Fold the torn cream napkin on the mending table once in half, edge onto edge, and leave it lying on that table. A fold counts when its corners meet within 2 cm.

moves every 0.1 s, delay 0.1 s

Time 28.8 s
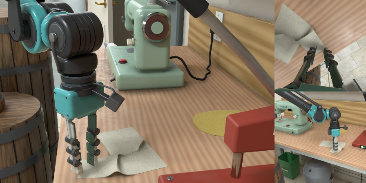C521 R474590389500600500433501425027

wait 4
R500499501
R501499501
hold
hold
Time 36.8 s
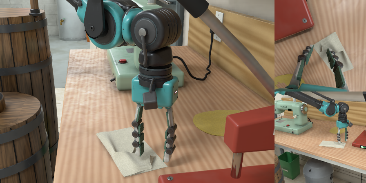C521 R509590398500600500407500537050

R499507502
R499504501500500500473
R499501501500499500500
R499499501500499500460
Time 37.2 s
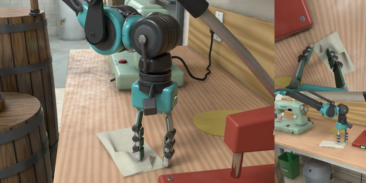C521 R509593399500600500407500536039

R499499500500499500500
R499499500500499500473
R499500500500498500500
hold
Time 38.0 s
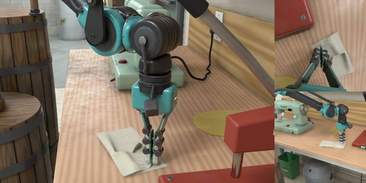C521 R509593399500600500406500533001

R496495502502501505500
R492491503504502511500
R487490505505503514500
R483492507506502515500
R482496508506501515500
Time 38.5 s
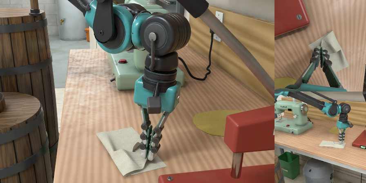C521 R505590400485599506408484536001

R483498507505501513500
R490499504503500507500
R500498500
R514497493500500500500
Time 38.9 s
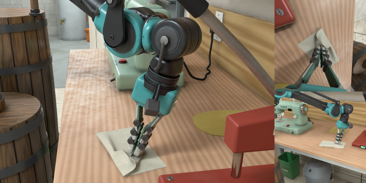C521 R500590403471595512412469534001

R525498488
R527500487
R522502490500500499528
R512501495499501499500
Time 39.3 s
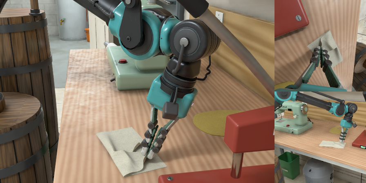C521 R510590398470595512412468535001

R505498498499502499534
R501497500498502497500
R500496500497501494529
R499492500496499489500
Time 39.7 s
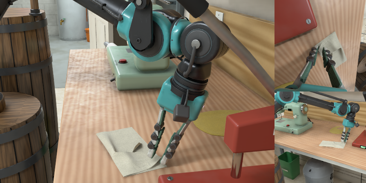C521 R513590397474596511412472537030

R499488500494498485500
R498487501493498483500
R498490502494499484500
R497493501496500490500
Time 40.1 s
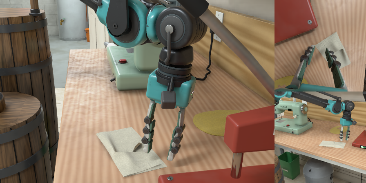C521 R512586397494600502407494537040

hold
hold
hold
R487500506500500500474
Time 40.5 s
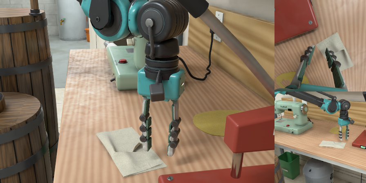C521 R512585397500600500407500537040

R473501512
R463501516
R460501518
R465504516
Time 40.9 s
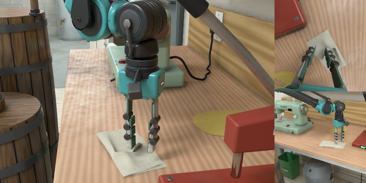C521 R498587403501600500407501537022

R473507512
R484511507
R492512504
R498511502
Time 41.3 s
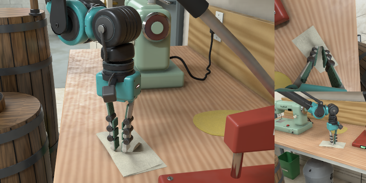C521 R491591406501600500407501537014

R500508501
hold
hold
hold
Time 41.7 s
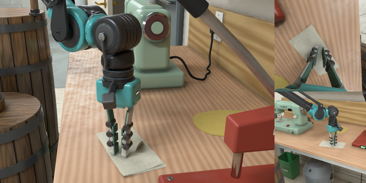C521 R491593407500600500407500537014

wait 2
R499495501
R500489501500500500540
R501479501500500500540
R503471501500500500540
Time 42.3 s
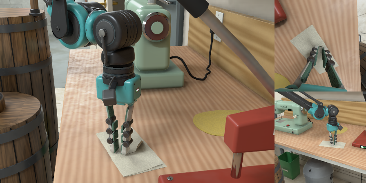C521 R491589407500600500407500537014

R507464504500500500540
R512460506500500500540
R518460508500500499537
R522463508
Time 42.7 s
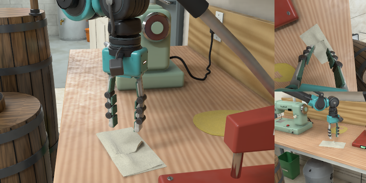C521 R496573409500600500407500537056

R521470509
R517478508
R511487505
R505494502
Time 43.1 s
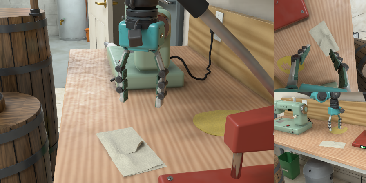C521 R504564412500600500407500537070

hold
R499498500500500500500
hold
R499499501
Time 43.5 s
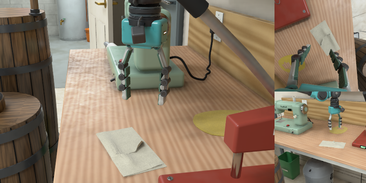C521 R504563412500600500407500537070

hold
hold
hold
hold
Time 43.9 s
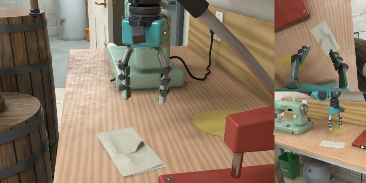C521 R504563412500600500407500537070

hold
hold
hold
hold
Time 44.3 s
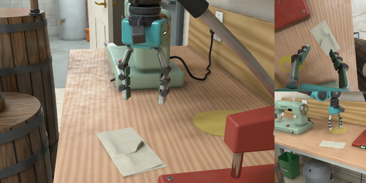C521 R504563412500600500407500537070

done
